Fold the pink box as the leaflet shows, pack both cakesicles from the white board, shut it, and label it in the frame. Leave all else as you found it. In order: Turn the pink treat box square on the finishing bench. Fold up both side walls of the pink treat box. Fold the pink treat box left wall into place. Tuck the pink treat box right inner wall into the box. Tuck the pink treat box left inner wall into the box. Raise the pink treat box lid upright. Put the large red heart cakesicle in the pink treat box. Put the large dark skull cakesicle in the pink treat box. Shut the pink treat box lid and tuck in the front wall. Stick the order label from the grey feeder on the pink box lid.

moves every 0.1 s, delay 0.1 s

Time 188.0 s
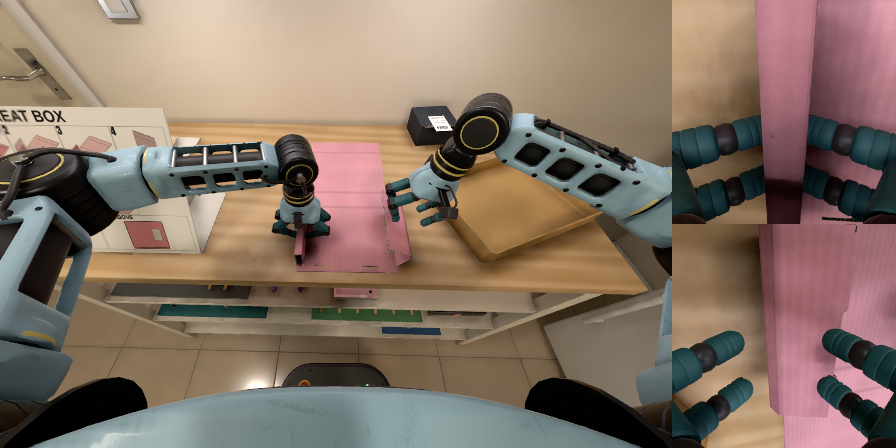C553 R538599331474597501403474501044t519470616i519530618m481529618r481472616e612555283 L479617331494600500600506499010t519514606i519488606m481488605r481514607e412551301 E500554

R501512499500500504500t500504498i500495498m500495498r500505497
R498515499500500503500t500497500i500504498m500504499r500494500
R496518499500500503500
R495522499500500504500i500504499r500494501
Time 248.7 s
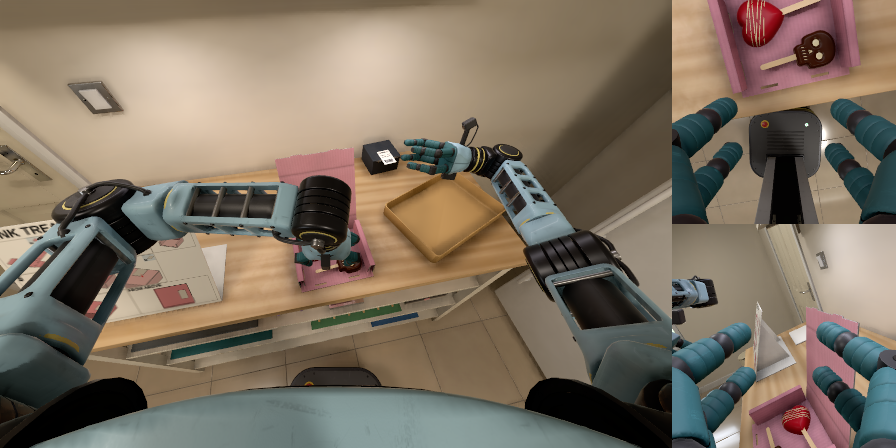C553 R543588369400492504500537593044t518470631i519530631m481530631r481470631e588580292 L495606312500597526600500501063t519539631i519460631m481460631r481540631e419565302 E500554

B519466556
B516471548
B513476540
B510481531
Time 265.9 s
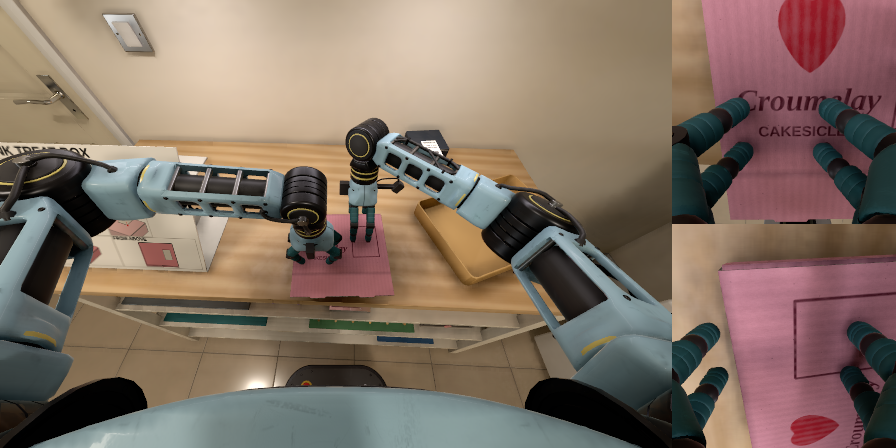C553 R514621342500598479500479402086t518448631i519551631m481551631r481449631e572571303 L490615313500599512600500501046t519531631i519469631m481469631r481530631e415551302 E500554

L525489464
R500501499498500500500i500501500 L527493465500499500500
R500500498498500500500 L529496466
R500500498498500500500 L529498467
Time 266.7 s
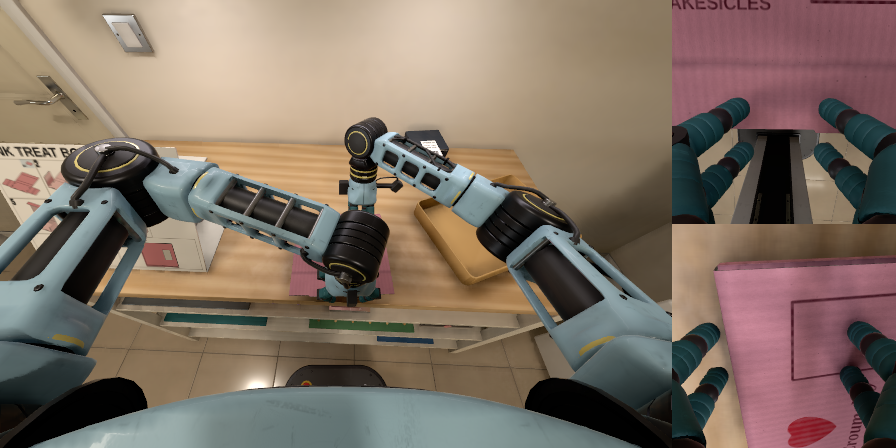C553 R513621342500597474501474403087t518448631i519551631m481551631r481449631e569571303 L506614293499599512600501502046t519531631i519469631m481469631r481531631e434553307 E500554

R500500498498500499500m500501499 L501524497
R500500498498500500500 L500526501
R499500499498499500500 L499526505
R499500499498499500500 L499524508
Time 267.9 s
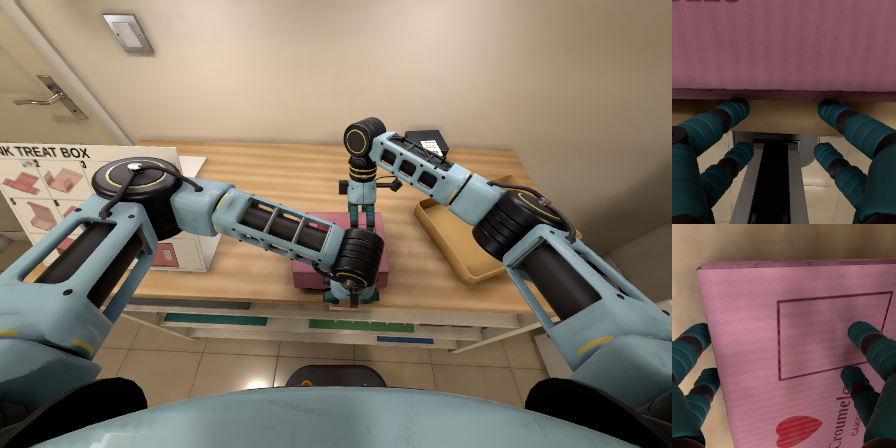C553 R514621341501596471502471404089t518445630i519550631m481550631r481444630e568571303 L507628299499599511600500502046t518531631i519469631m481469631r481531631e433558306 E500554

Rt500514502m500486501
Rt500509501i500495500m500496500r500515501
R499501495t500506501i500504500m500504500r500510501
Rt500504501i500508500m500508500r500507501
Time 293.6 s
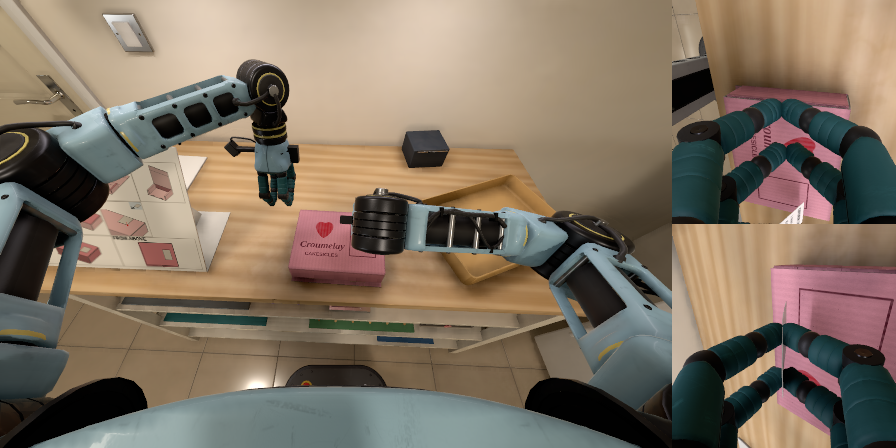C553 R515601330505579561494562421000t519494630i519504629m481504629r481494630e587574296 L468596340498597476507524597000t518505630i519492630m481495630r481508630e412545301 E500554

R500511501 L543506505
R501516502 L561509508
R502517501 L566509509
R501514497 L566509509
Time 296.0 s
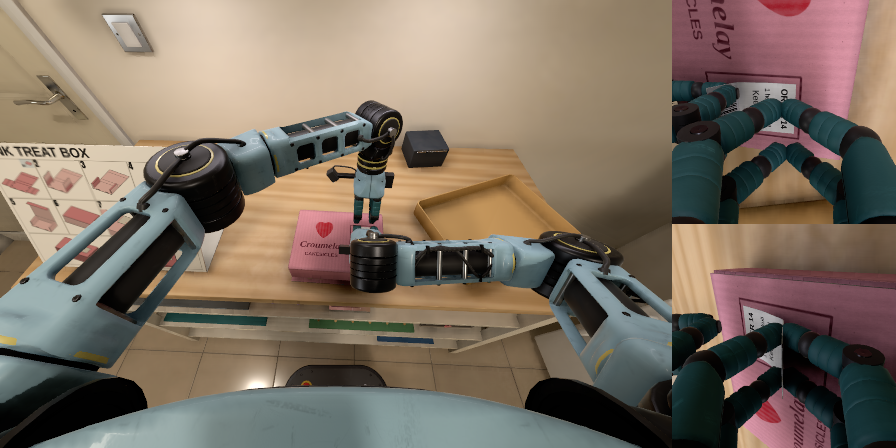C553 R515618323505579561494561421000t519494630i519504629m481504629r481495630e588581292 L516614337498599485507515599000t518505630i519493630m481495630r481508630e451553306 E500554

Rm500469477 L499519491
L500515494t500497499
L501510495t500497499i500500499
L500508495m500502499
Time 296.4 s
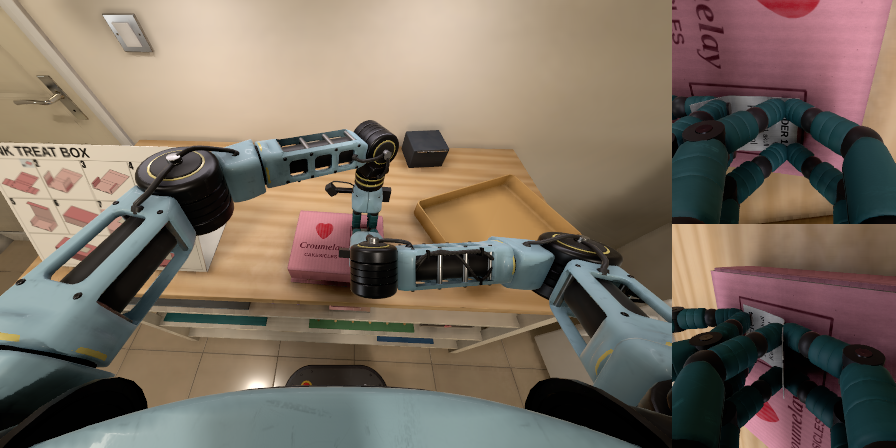C553 R515618323504578562495562422000t519495630i519504629m481505629r481495631e588581292 L515618336499599484507516598000t518506631i519494630m481496630r481509630e450555306 E500554

Lt500489494i500513492m500516491r500484492
Lt500480488i500526481m500528480r500472481
L500507495502500500500t500476485i500532475m500533474r500466476
Lm500533474
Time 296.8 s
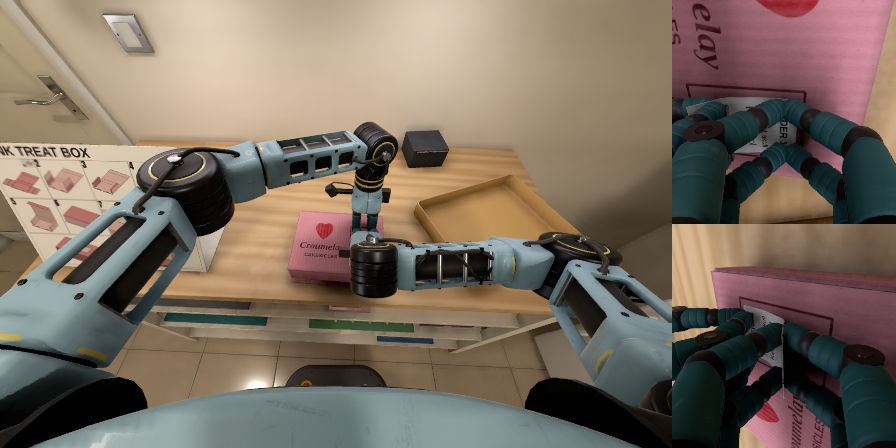C553 R515618323504578562495562422000t519495630i519504629m481505629r481495630e588581292 L515619337499599485508516599000t518504629i519495630m481497630r481507629e450555306 E500554

hold
Lt500476486
R499498505t500512494i500483490m500482490r500518489
R499496506t500501500i500500499m500499500r500499500 Li500532475m500534474r500467477
R499495506t500498500i500502500m500502500r500498500 Li500533475
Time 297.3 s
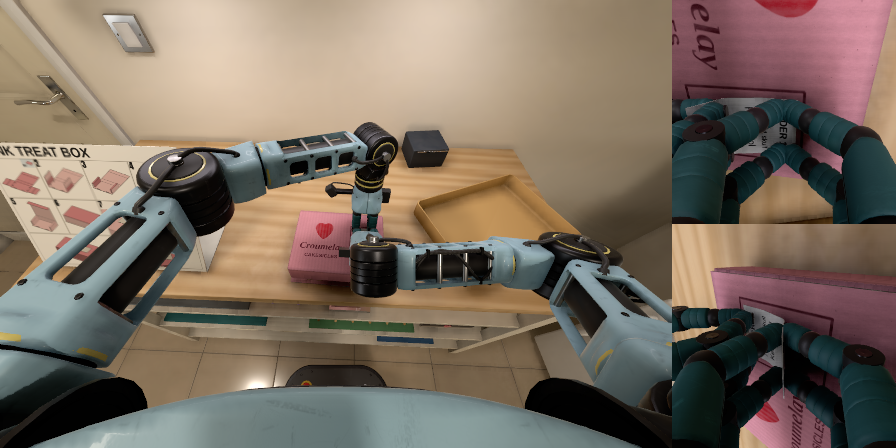C553 R515617323504578562495562422000t519495630i519506630m481506630r481495630e588581292 L515619337499599485508515599000t518504629i519495630m481497630r481506629e450555307 E500554

R499494507t500495500i500503500m500503499r500495500
R499494504t500498500i500499500m500498499r500497500
R499495497t500495501i500501500m500499499r500493501 Lr500466476
R498496490t500487502i500507500m500504499r500483502
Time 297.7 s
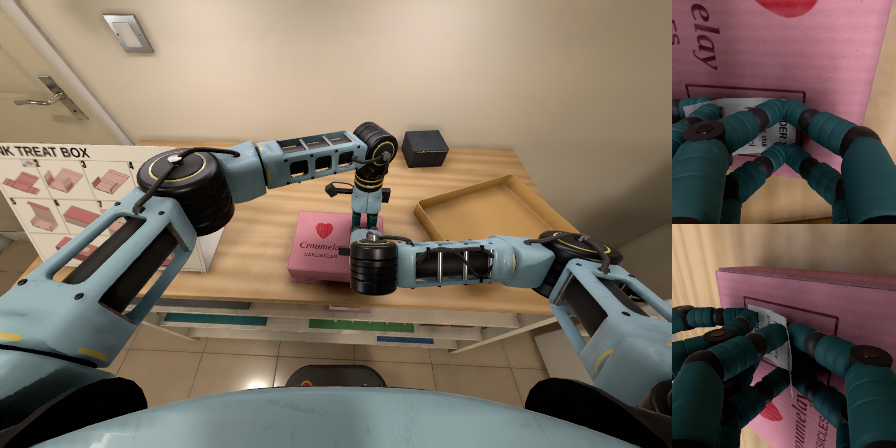C553 R515616324504578562494562422000t519495629i519509630m481511631r481498629e588580293 L515619337499599484508516598000t518504630i519495630m481497630r481506629e450555307 E500554

R497497484t500485502i500509500m500506499r500481502
R498497481t500485502i500509500m500506500r500480502
R499496481t500489502i500508500r500484502
R499496481t500495501i500509500r500489501
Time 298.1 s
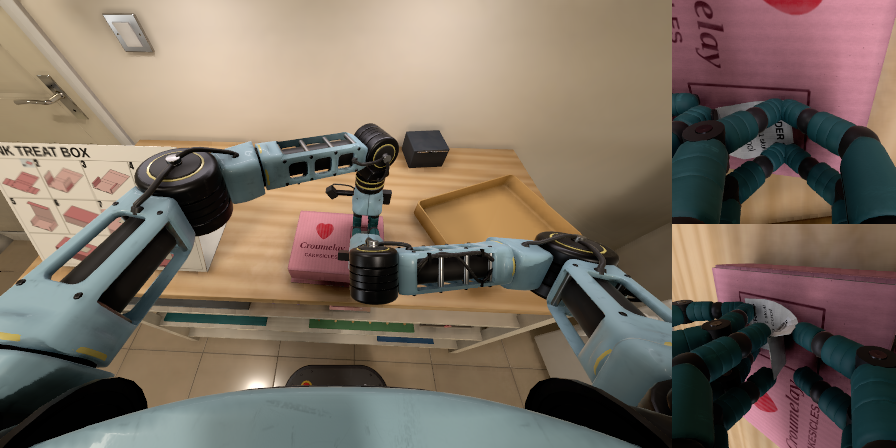C553 R514616319504578562494562422019t519479631i519514630m481516630r481481630e587581292 L516619335499599485508515599000t518503630i519494630m481496631r481505629e450555307 E500554

R498495482t500503500i500508501m500501501r500500501 Lm500535473r500467476
R498497487t500506500i500500501r500506500
Ri500497501r500508500
Rt500503500i500496500
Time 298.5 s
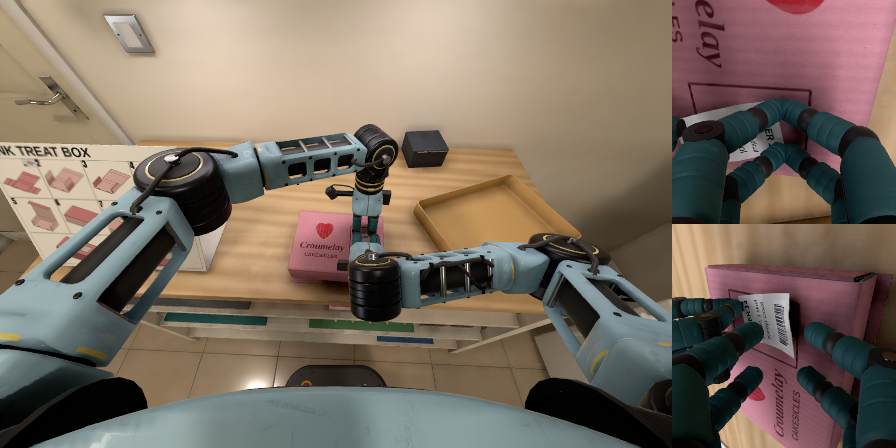C553 R514614314504579562494562422024t519481631i519521631m481518631r481478631e586582293 L516619336499599486508514599000t518503630i519494630m481496630r481506629e449555307 E500554

R500500499
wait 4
R499500501
hold
hold
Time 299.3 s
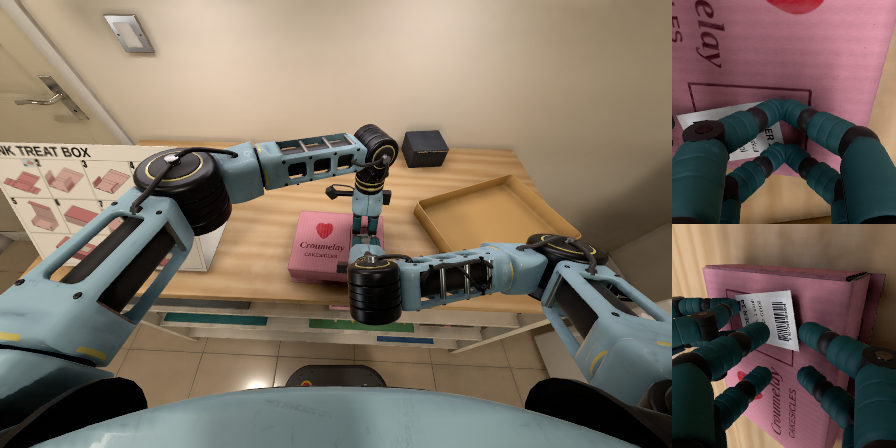C553 R514614314505579561494562421019t519483631i519518631m481518631r481483631e585582293 L516619336499599486508514599000t518503630i519494630m481496630r481506629e449555307 E500554

hold
R500500500 L499501500
L499497499
L499493500
L499488502
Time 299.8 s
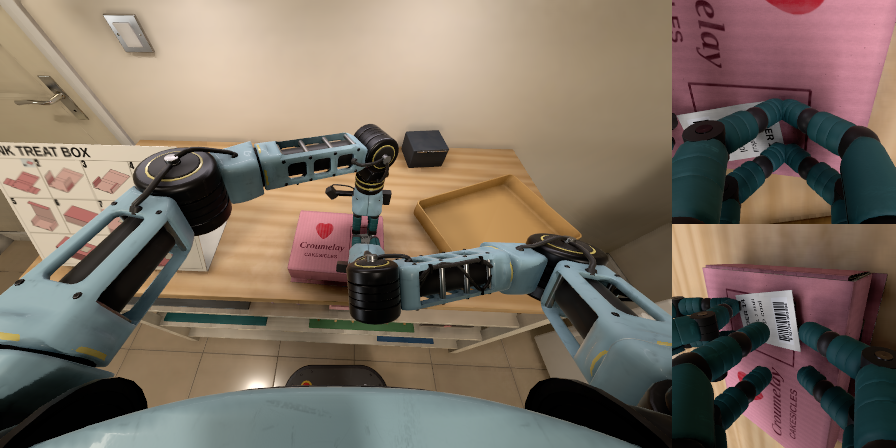C553 R514614314505579561494561421019t519483631i519518631m481518631r481483631e585582292 L515619335499599486508514599000t518503630i519494630m481497630r481506630e449555307 E500554

L500482508498500500500
L501479514495500501500
L502482520492500501500
L502488521492500501500
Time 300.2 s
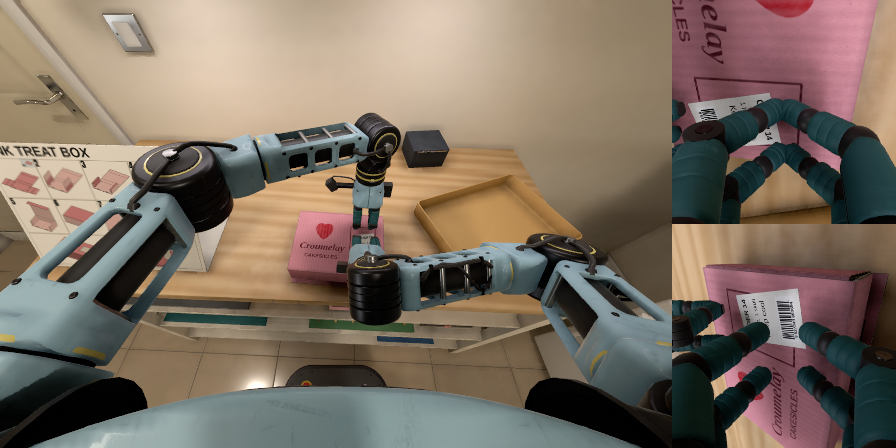C553 R514614314505579561494562421019t519483631i519518631m481518631r481483631e585582293 L516613339498598483507518598000t518503630i519494630m481497630r481506630e455552306 E500554

L501494515494500500500
Lt500479487i500530478m500531476r500470479
Lt500485491i500522485m500524484r500478486
Lt500491495i500513492m500515491r500487493
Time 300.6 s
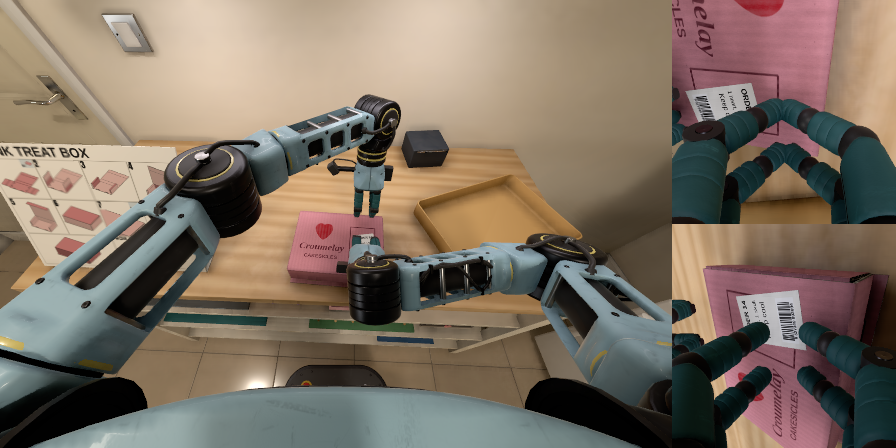C553 R514614313505579561494561421019t519483631i519518631m481518631r481483631e585582292 L516611343498597475507525597000t518504630i519494630m481496630r481506630e462552304 E500554

Lt500498499i500503497m500505497r500497498
Lt500501500i500501499m500501498r500499499
R502500500500497500500 L499504499503500500500i500501499r500499499
R507500501500492500500 L499513499508500500500
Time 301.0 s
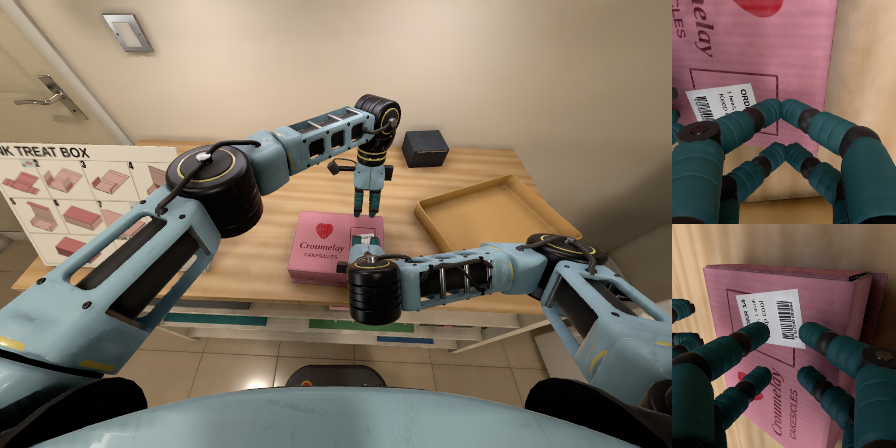C553 R514614314504579561494561421019t519483631i519518631m481518631r481483631e586582292 L516611344498597476507524597000t518505630i519492630m481495630r481508630e462552304 E500554

R511500502500487500500 L499518498510500499500m500503499
R513500503500484500500 L499518497508500499500i500502499
R511501503500487500500 L499514497
R507504503500492500500 L499509498
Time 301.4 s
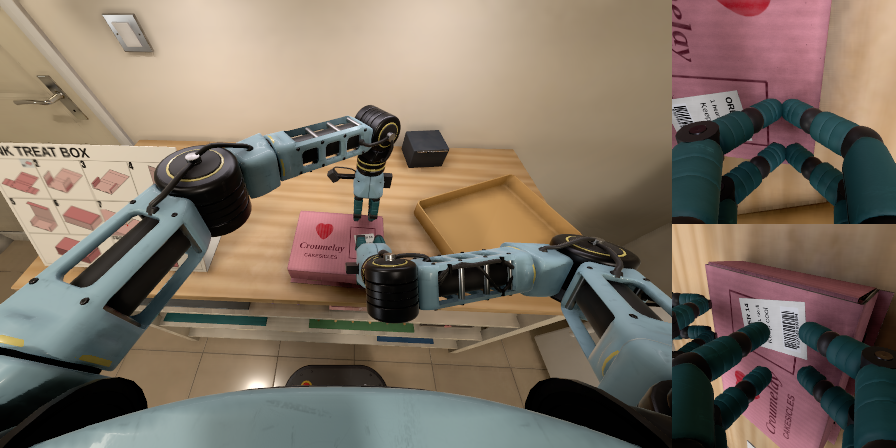C553 R517614315496579561505561421019t519483631i519518631m481518631r481483631e596578288 L516616344499599485508515599000t518505630i519492630m481495630r481508630e456554305 E500554

R503505502 L499506499t500498499i500503499
R500504502 L498504499
R499503500 L498503499
R499502499
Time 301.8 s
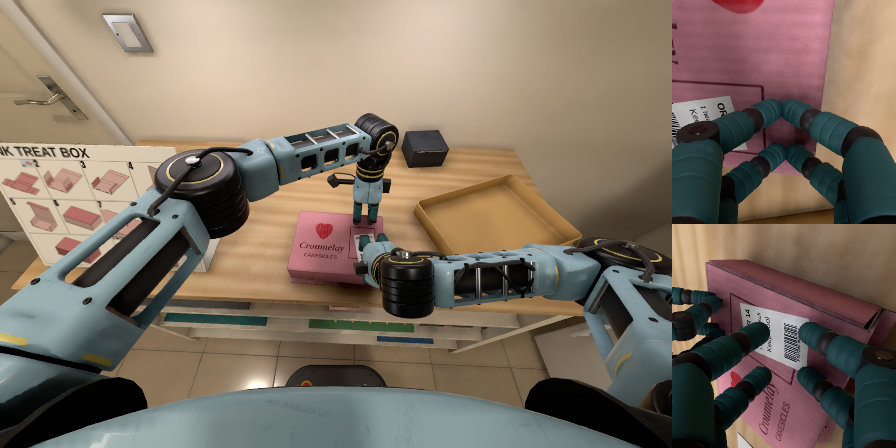C553 R518616316493579561509561422019t519483631i519518631m481518631r481483631e598577287 L516619344499599486507514599000t518505630i519492630m481495630r481508629e456555305 E500554

R499502499 L499501499501500500500
Lt500490495i500516492m500517491r500485493
Lt500481489i500529482m500529480r500472483
Lt500477485i500534475m500534473r500467476
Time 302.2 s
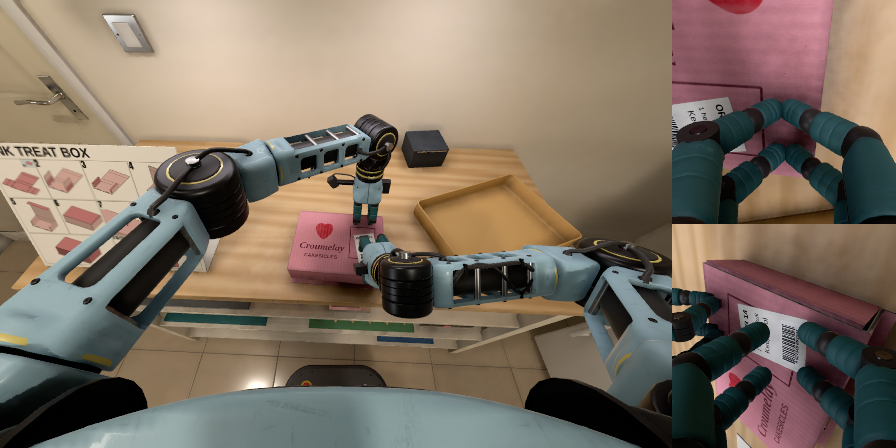C553 R518617316493579561509561422018t519483631i519517631m481517631r481483631e598577287 L516619344499599487507513599000t518503629i519493629m481496630r481506629e456555305 E500554

Lt500478486i500533476m500533474
Lt500478486i500533476r500468477
Lm500534474
R499501500 L499501498r500467477
R499502500 L499502498i500534476
R499502501 L499503498t500483491i500527483m500527482r500474484
Lt500489495i500518490m500519489r500483491
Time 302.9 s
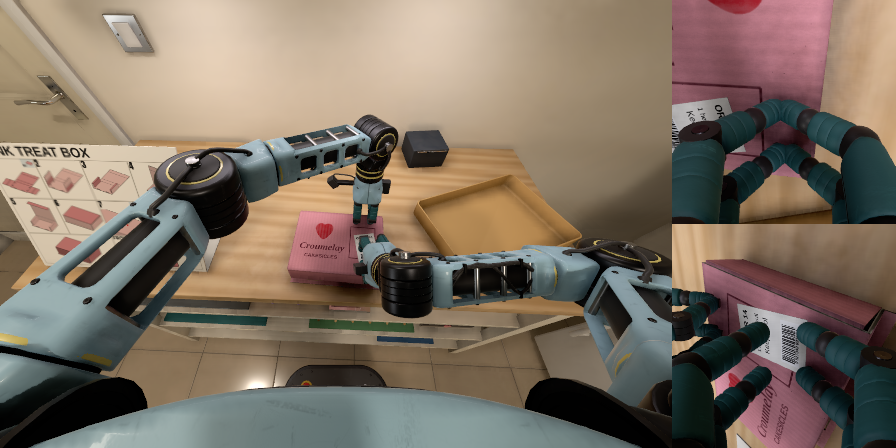C553 R518617316493579561509561422017t519483631i519516631m481516631r481483631e598577287 L516619344499599487507513599000t518503629i519493630m481496630r481506629e456555305 E500554

R499501503i500502501 Lt500496498i500509496m500509495r500492496
Rm500502501 Lt500495498m500510495
R498501504501501500500 L499503499t500486492i500523486m500524485r500478487
R497502504501502500500i500502501m500502501 Lt500478486i500534475m500534473r500467477
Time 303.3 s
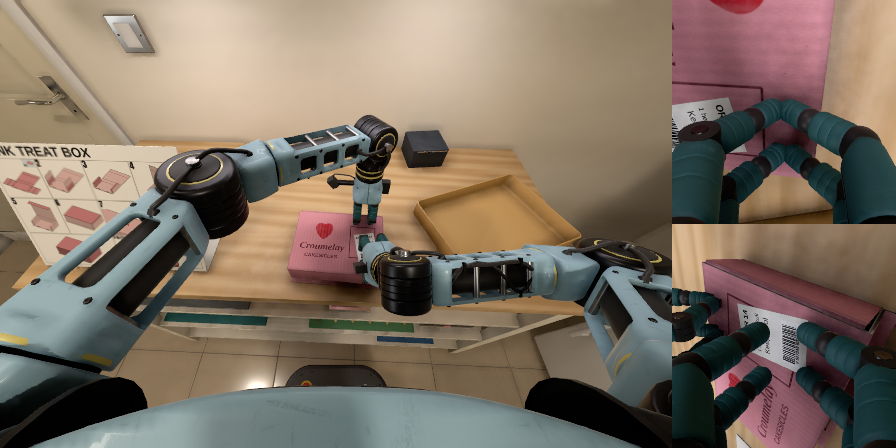C553 R518617317493579561509561421018t519483631i519517631m481517631r481483631e598577288 L516619344499599487507513599000t518503629i519493630m481496630r481506629e456555306 E500554

R497502505501503500500i500502501
R496502505500503500500i500502501 Lt500478486m500534474
R496502506500504500500 Li500534475
hold
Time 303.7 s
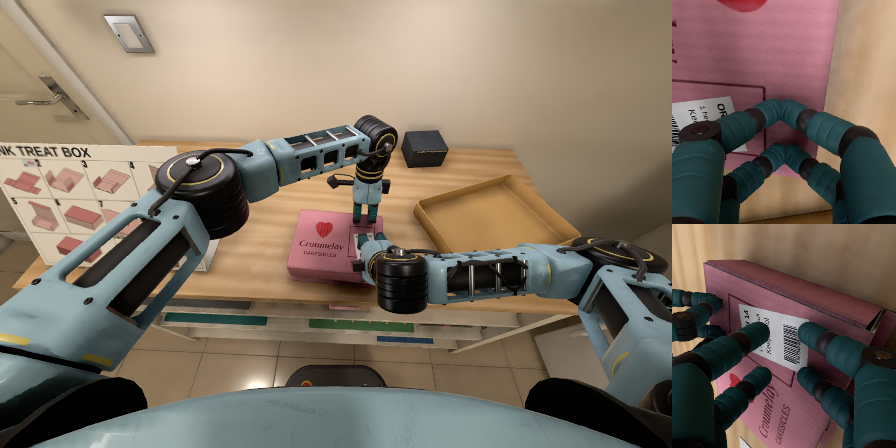C553 R518617318495579561506561421018t519483631i519517631m481518631r481483631e596578289 L516619345499599487507513599000t518502629i519493630m481497630r481506629e456555306 E500554

R498502505501503500500 Lt500478486m500534474r500467477
hold
hold
hold
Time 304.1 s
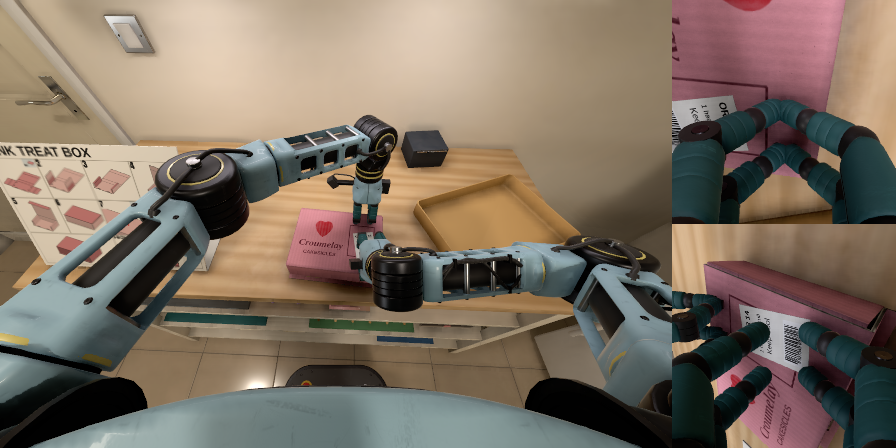C553 R517617318496579561505561421018t519483631i519518631m481518631r481483631e595578290 L516619345499599487507513599000t518502629i519493630m481496630r481506629e456555306 E500554

R498503503 L499504499
Rm500499501 L499505499
L499506499
L499507499
R498502504501502500500m500499501 Lt500481488i500531479m500531477r500470480
R497502504501503500500 Lt500478486i500534475m500534474r500468477
R496502505
R496503506501503500500 Li500535475r500467477
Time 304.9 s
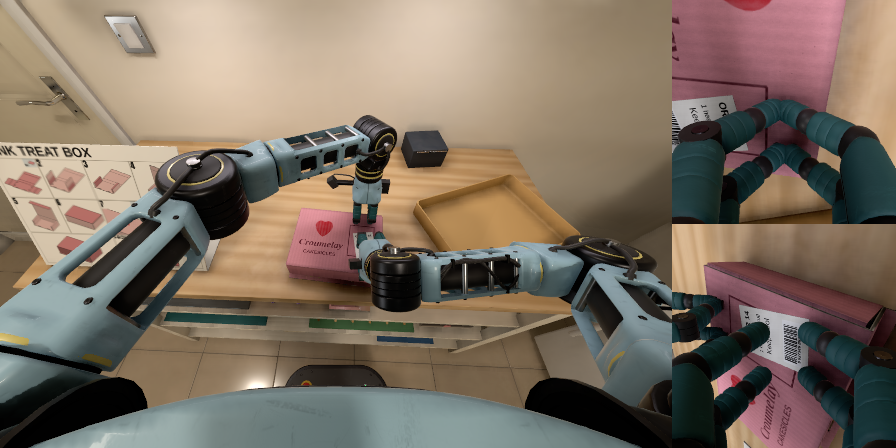C553 R517616318497579561504561421019t519483631i519518631m481518631r481483631e594579290 L516619345500599487507513599000t518502629i519493630m481496630r481506629e456555306 E500554

R497503506500503500500
R497503506501504500500i500501500m500498501
R497503507501504500500
R497503507501504499500
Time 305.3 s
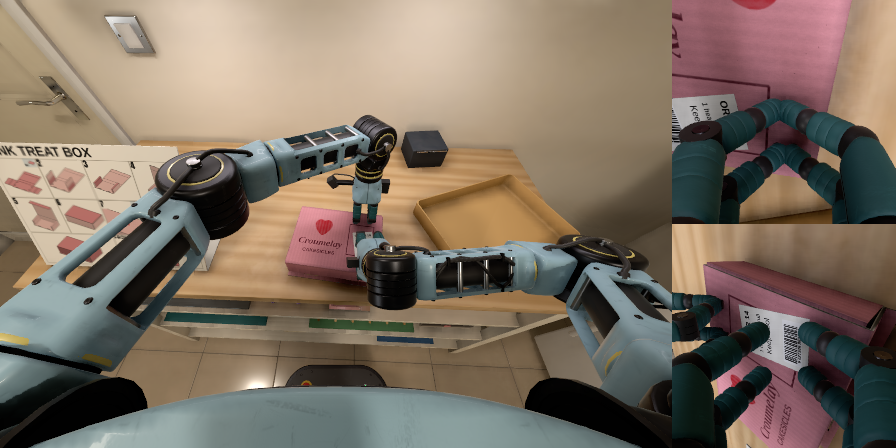C553 R516616319498579561502561421019t519483631i519518631m481518631r481483631e593579291 L516619345500599487507513599000t518502629i519493630m481497630r481506629e456555306 E500554

hold
Ri500499500
R499503506
Rm500497500
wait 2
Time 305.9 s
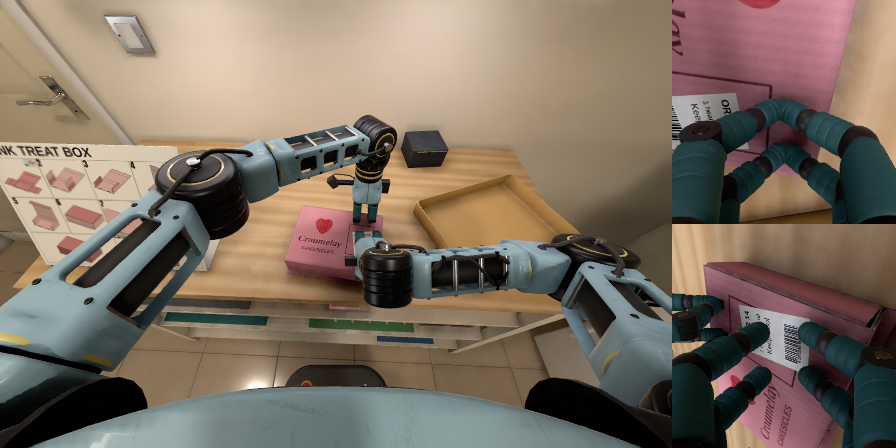C553 R516616319500579561501561421018t519483631i519517631m481519631r481483631e592580291 L516619345500599487507513599000t518502629i519493630m481497630r481506629e456555306 E500554

R499503505m500496500
R500502504
hold
R500501504m500495500
hold
R500500504
hold
R500500504m500494499
R500500503m500493499
R500499503
Rm500492498
R500498503501501500500m500491498
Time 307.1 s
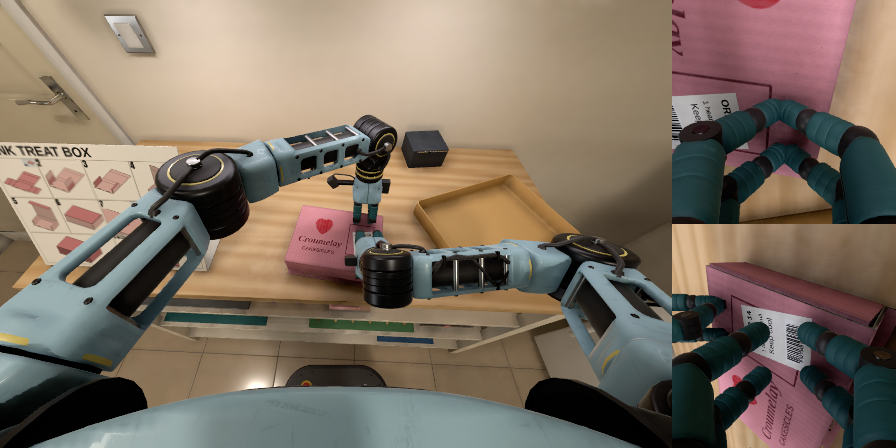C553 R516616319500579561501561421018t519483631i519517631m481521632r481483631e592580291 L516619345500599487507513599000t518502629i519493630m481497630r481506629e456555306 E500554

Rm500490497
R499497503m500489497
Rm500488496
R499497500m500500499
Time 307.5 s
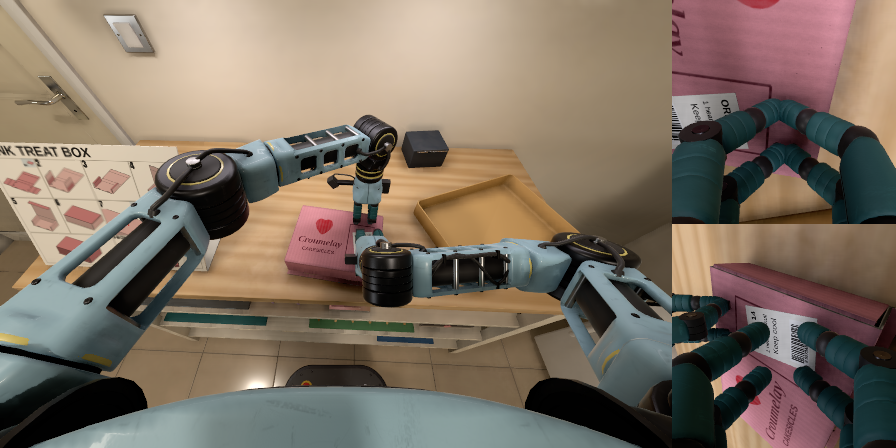C553 R516615319500579561500561421018t519483631i519517631m481512630r481483631e591579291 L517619344500599487507513599000t518502629i519493630m481496630r481506629e456555306 E500554

Rm500505501
hold
R500500500m500504501
hold
hold
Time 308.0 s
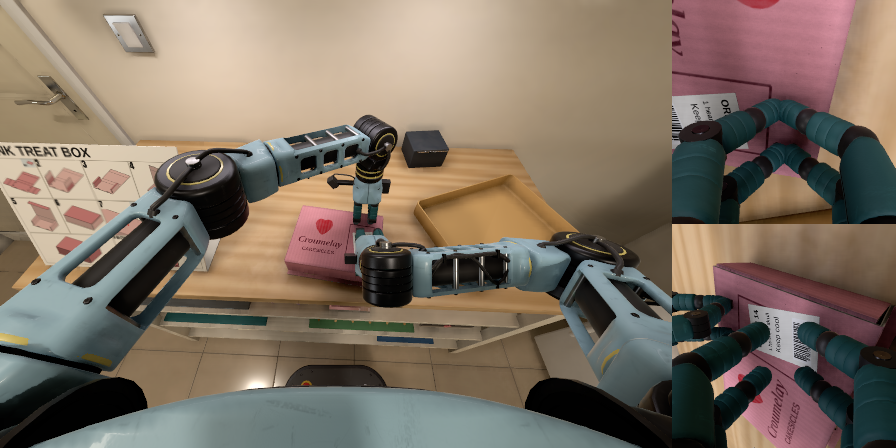C553 R516615319500579562500562421018t519483631i519517631m481517631r481483631e591579291 L517619344500599487507513599000t518502629i519493630m481496630r481506629e456555306 E500554

L499499498
L497491498
L491483498499500501500
R499498498500501501500t500495500i500506500m500506500r500495500 L483476496498500501500m500535473
R499494497498505504500t500486500i500514500m500514500r500486500 L470480493496500500500
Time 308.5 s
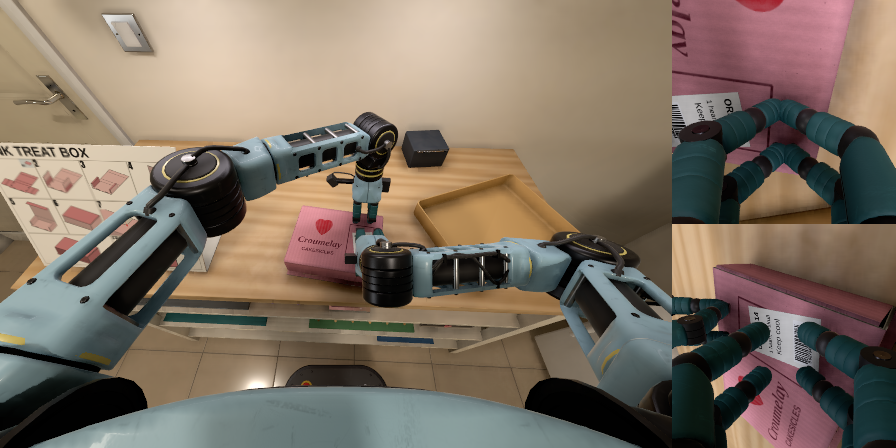C553 R516615319500579561500561421018t519483631i519517631m481517631r481483631e591579291 L515616343499599486507514599000t518502629i519493630m481496630r481505629e453553306 E500554

R499490497494511508500m500513500 L458487491495500500500
R499488498489522514500 L451493490494500500500
R498487499484532519500e492506501 L448496490493500501500
R499487500482539522500e493496506 L448504487493500501500t500481488i500532478m500532476r500470479
